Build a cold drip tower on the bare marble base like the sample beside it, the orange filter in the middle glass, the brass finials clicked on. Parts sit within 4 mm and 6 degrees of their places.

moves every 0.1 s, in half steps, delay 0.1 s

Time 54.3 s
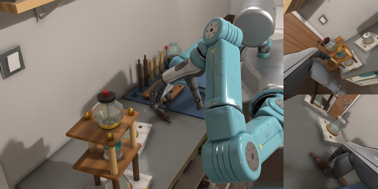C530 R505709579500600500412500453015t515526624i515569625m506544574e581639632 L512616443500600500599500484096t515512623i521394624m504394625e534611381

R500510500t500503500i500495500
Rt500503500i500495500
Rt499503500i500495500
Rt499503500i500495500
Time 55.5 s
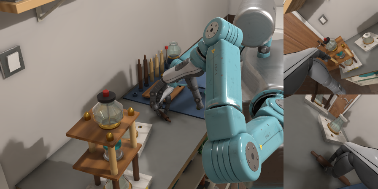C530 R505710579500600500412500453006t515531624i515560625m506544569e582639632 L512616443500600500599500484096t515512623i521394624m504394625e534611381

R499446498
R500442500m500500497
R500442500
R500450500m500500497
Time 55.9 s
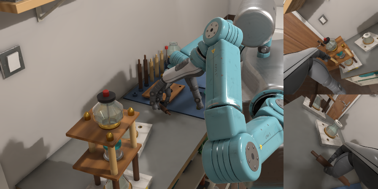C530 R505700578500600500412500453006t515531624i515560625m506544566e583637633 L512616443500600500599500484096t515512623i521394624m504394625e534611381

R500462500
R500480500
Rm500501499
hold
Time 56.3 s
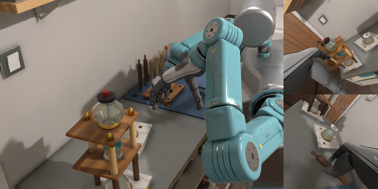C530 R506692578500600500412500453006t515531624i515560625m507544564e584635633 L512616443500600500599500484096t515512623i521394624m504394625e534611381

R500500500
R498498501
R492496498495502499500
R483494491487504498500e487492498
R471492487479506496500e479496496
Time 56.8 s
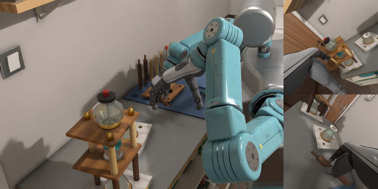C530 R504691577501600496411499454006t515531624i515560625m507545563e583634633 L513616443500600500599500484096t515512623i521394624m504394625e534611381

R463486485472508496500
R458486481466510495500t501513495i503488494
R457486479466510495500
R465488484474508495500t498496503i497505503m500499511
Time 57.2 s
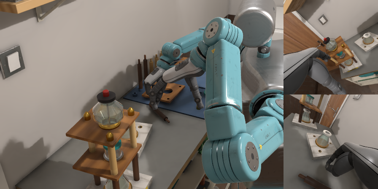C530 R496689573503597476409493460000t517541621i522550622m507545563e579635632 L513616443500600500599500484096t515512623i521394624m504394625e534611381

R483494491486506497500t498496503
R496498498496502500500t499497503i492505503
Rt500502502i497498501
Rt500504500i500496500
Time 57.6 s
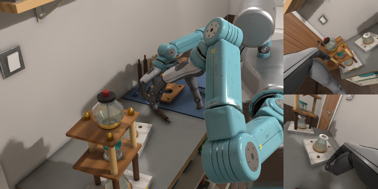C530 R493687571504594467407491464000t515538624i516555626m507544574e576636631 L513616443500600500599500484096t515512623i521394624m504394625e534611381

Rt500503500i501495499
R500500500t500494502i500509502m499500507
Rt500480503i500522503m498507527
Rt500462502i502543501m499533546
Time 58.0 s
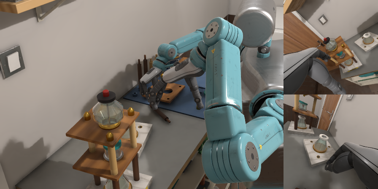C530 R493687571504594467407491463004t515534626i516562628m506544584e576636631 L512616443500600500599500484096t515512623i521394624m504394625e534611381

Rt501456497i506542497m500555542
Rm499550524
Rt500481495i506515496m502529505
Rt500492498m502515500
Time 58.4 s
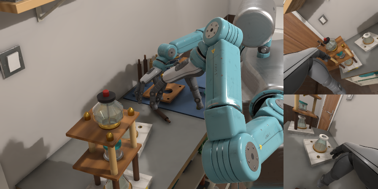C530 R493687571504594467407491463094t515492624i522603625m505598626e576636631 L512616443500600500599500484096t515512623i521394624m504394625e534611381

hold
Ri500501500
hold
R503502501t500509501i500491501m500496499
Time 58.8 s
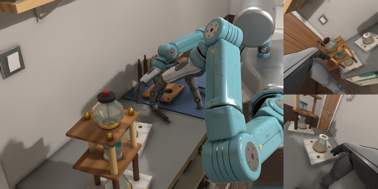C530 R493687571504594467407491463096t515488623i524606624m507606626e576636631 L512616443500600500599500484096t515512623i521394624m504394625e534611381

R508508505505498501500t500511501i500485501m500490499
R517514509513496502500t500512501m500489500
R526522512520494502500t500512500i500489500m500487500
R533528515524492504500t500512500i500488500m500487500
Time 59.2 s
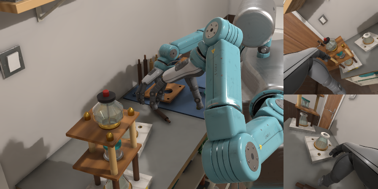C530 R496690573504597476408493460076t515502624i524591625m507594625e578636632 L512616443500600500599500484096t515512623i521394624m504394625e534611381

R536534518526492505500t500512500i500487500m500488500
R536538518528492504500t500512500i500488500m500488500
R532546514525492503500t500511500i500495500m500488500
R523548512518494503500t500509500i500495500m500493500
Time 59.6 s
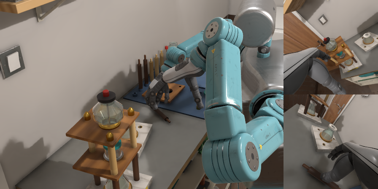C530 R504699577501600495411499454046t515516624i524576625m507578625e582636633 L513616443500600500599500484096t515512623i521394624m504394625e534611381

R513540506510496501500t500502500i500496500m500495500
R505528501t500502500m500497500
R500514500t500503500
Rt499500500m500499500
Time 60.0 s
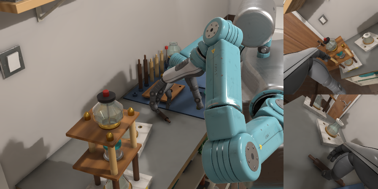C530 R505705579501600500412500452037t515520625i524572625m507573625e582638633 L512616443500600500599500484096t515512623i521394624m504394625e534611381

Rt500504500i500497500m500498500
Rt500501500i500499500m500499500
R500504500t500501500i500501500m500500501
R500518500501500502500t500499500m500501500
R501528502i500501500
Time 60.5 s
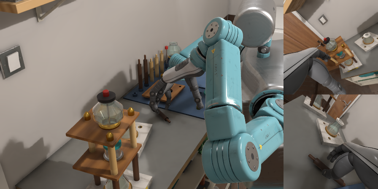C530 R505706579500600500412500452035t515522625i524572625m507572626e582638633 L512616443500600500599500484096t515512623i521394624m504394625e534611381

R501530502
R500526500t500505500i500496500m500495500
R500520500i500495500
R500514500t500505500i500495500m500495500
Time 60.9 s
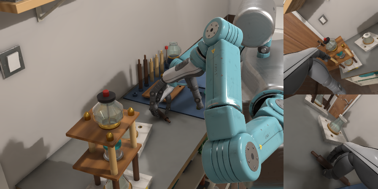C530 R505712579500600500412500452029t515525625i524569625m507569625e581640632 L512616443500600500599500484096t515512623i521394624m504394625e534611381

Rt500505500i500495500m500495500
Rt500505500i500495500m500495500
Rt500505500i500495500m500495500
Rt500505500i500495500m500495500
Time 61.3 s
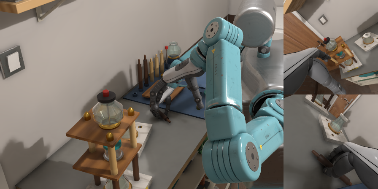C530 R505713579500600500412500452020t515529625i524564625m507563625e581641632 L513616443500600500599500484096t515512623i521394624m504394625e534611381

Rt500503500i500495500m500497500
Rt500503499i500499500m500499500
Rt501509497i499497499m500497498
Rt501515495i499495498m499494497
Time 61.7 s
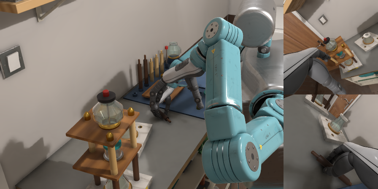C530 R505713579500600500412500452018t515529625i524562626m507562626e581641632 L512616443500600500599500484096t515512623i521394624m504394625e534611381

Rt501518494i499492497m499492496
Rt501516495
hold
hold
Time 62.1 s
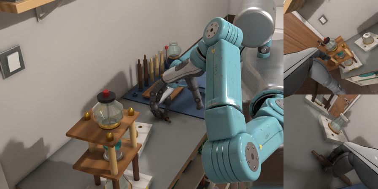C530 R505713579500600500412500452015t515531624i524561625m506562625e581641632 L512616443500600500599500484096t515512623i521394624m504394625e534611381

R498486501
R498472501
R500456500
R500446500
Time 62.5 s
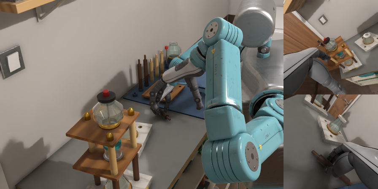C530 R505709579500600500412500452015t515531624i524561625m506562625e581640632 L512616443500600500599500484096t515512623i521394624m504394625e534611381

R500440500
R499442498
R499450498
R500462500
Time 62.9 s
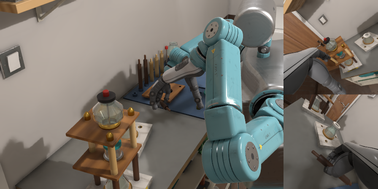C530 R505696579500600500412500452015t515531624i524561625m506562625e584636633 L512616443500600500599500484096t515512623i521394624m504394625e534611381

R500480500
R500494500
hold
hold
R492498495495502499500
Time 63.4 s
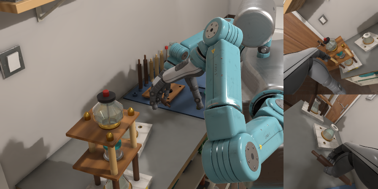C530 R505693579500600500412500452015t515531624i524561625m506562625e584635633 L512616443500600500599500484096t515512623i521394624m504394625e534611381

R483494491487504498500e487494498
R471488487479508496500
R463486485472510496500
R458484481468510494500
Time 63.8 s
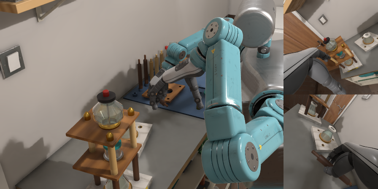C530 R501691576502599488410497456015t515531624i524561625m506562625e580635633 L512616443500600500599500484096t515512623i521394624m504394625e534611381

R457484479466510495500
R456484477466510495500
R457486479466512495500
R455486480466512495500
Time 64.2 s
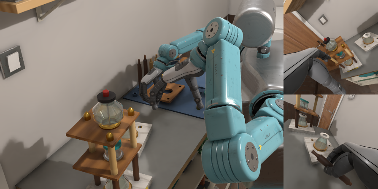C530 R492688571504593464407491465015t515531624i524561625m506562625e574637631 L512616443500600500599500484096t515512623i521394624m504394625e534611381

R455486480466512495500
R456484477465510496500
R458486476465510496500
R457486479466512495500
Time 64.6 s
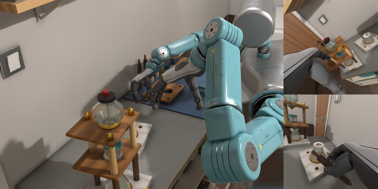C530 R483684566505583444404488474015t515531624i524561625m506562625e569640629 L512616443500600500599500484096t515512623i521394624m504394625e534611381

R457488479466512495500
R458488476466510495500
R458488476466510495500
R458486476465512493500
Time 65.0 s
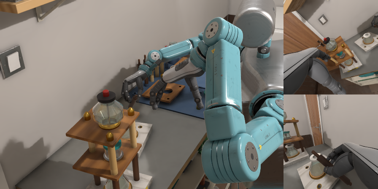C530 R474681560503566425402487485015t515531624i524561625m506562625e563646625 L512616443500600500599500484096t515512623i521394624m504394625e534611381

R458488476465512493500
R459488475466510495500
R459488475466510495500
R458488476466512495500
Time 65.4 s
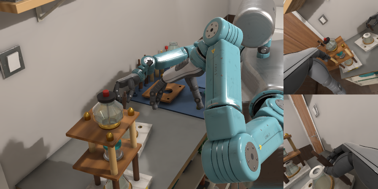C530 R465677555499544410401489496015t515531624i524561625m506562625e558654620 L512616443500600500599500484096t515512623i521394624m504394625e534611381

R457488475466512495500e478544460
R458488474466512495500e479550454
R460490473466512495500e480550451
R461498474468510494500i498491497e481548449
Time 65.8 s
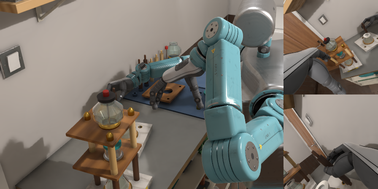C530 R454673548492518402400495508015t515531624i524561625m506562625e552666609 L513616443500600500599500484096t515512623i521394624m504394625e534611381

R463506478471508494500e483546445
R477520486482506497500e490542452
R491530494490504499500e499530468
R497522499e502516485
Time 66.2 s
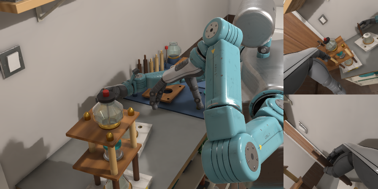C530 R448674544487501401401500513015t515531624i524561625m506562625e549673600 L512616443500600500599500484096t515512623i521394624m504394625e534611381

R498508501500502500500
hold
hold
R502510496
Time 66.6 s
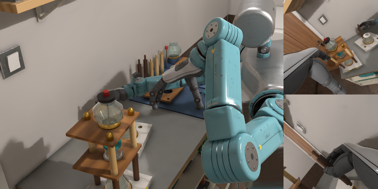C530 R448677544486500401401500514015t515531624i524561625m506562625e549675598 L512616443500600500599500484096t515512623i521394624m504394625e534611381

R503520493
R501524495
R501524497
R502524499
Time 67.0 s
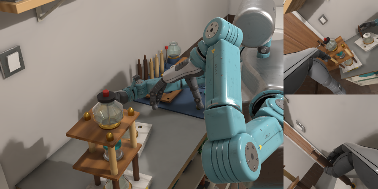C530 R448681543486500401401500514015t515531624i524561625m506562625e550677596 L512616443500600500599500484096t515512623i521394624m504394625e534611381

R502522499
R498518501
R498514501
R500508500
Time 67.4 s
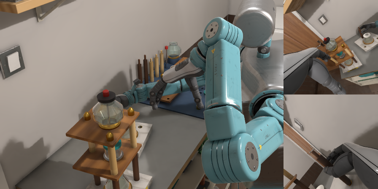C530 R448685543486500401401500514015t515531624i524561625m506562625e550678594 L512616443500600500599500484096t515512623i521394624m504394625e534611381

hold
hold
Rt501512497i499493498m500494498
Rt500504499i500498499m500498499
Rt500499500i500501500m500501500
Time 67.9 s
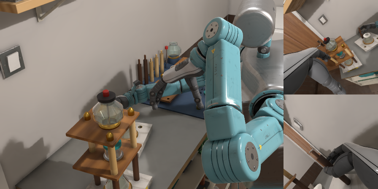C530 R448686543486500401401500514016t515531624i524561625m506562625e550679594 L512616443500600500599500484096t515512623i521394624m504394625e534611381

Rt500499500i500502500
Rt500499500i500502500m500502500
Rt500498500i500502500m500503500
Rt500495500i500505500m500506500
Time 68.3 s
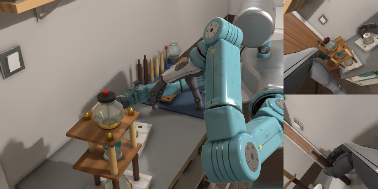C530 R448686543486500401401500514020t515529625i524564625m506564625e550679594 L512616443500600500599500484096t515512623i521394624m504394625e534611381

Ri500505500
hold
hold
R500498500
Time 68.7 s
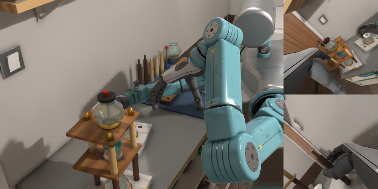C530 R448686543486500401401500514030t515524624i524569625m506569625e550679594 L512616443500600500599500484096t515512623i521394624m504394625e534611381

R500480500
R500460500
R500442500
R500432500
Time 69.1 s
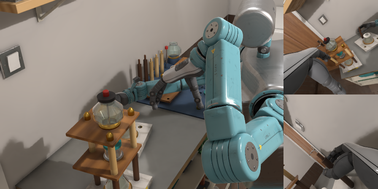C530 R448680543486500401401500514030t515524624i524569625m506569625e550677596 L512616443500600500599500484096t515512623i521394624m504394625e534611381

R500428500e496462535
R500428504t500498500i500503500m500502500e494456536
R508434525510496501500t500497500m500503500e501446544
R517444548523494503500i500503500
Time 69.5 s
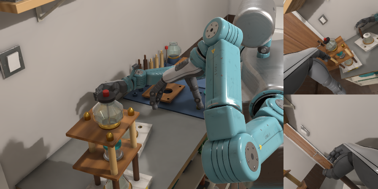C530 R448665544486501401401500514032t515523624i524570625m506570625e549670603 L512616443500600500599500484096t515512623i521394624m504394625e534611381

R521464566533492504500
R523486573534490503500
R522494575535490504500
R525494576535492504500
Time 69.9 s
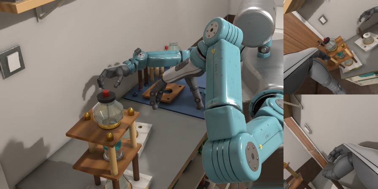C530 R453660558492523403400495507036t515521624i524572625m506572625e552658613 L512616443500600500599500484096t515512623i521394624m504394625e534611381

R525492576537492503500
R524494574537490503500
R524494574537490503500e511458522
R524494572535490504500e514460520
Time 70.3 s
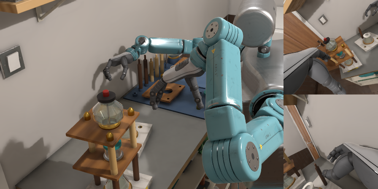C530 R459659577497552414400491498036t515521624i524572625m506572625e556647620 L512616443500600500599500484096t515512623i521394624m504394625e534611381

R526494573535492504500
R526494573537492503500
R524494572537490503500
R524496572535490504500
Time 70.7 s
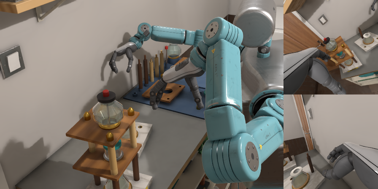C530 R464659591500570429401490490036t515521624i524572625m506572625e558642623 L513616443500600500599500484096t515512623i521394624m504394625e534611381

R524496572535492504500
R524494572537492503500
R523496570537490503500
R524498572536490502500
